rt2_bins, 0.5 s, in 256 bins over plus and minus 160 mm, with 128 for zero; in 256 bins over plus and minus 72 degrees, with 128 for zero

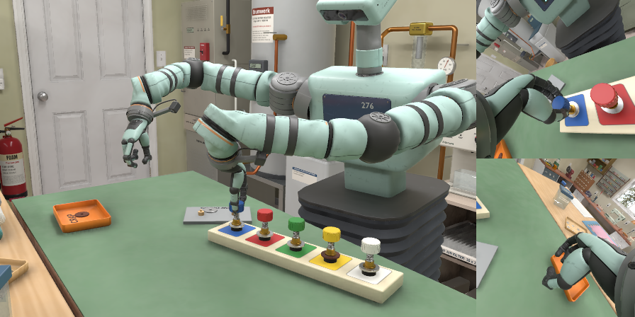R 540 -328 979, -5 17 -98, 96 29 0, 14, tips 14 20 90, 14 58 92, 6 36 62. L 505 -52 942, -1 -1 -100, 86 52 -1, 22, tips 14 -22 104, 21 -56 105, 5 -57 105. Base. Camera 1191 575 1263, -72 -65 -23, -67 74 0

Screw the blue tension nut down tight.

0 128 128 128 128 128 128 208 128 128 128 128 128 128 128 128 128 128 128 127 128 128 137 157 129 136 129 128 121 129 128 121 129 128 128 128
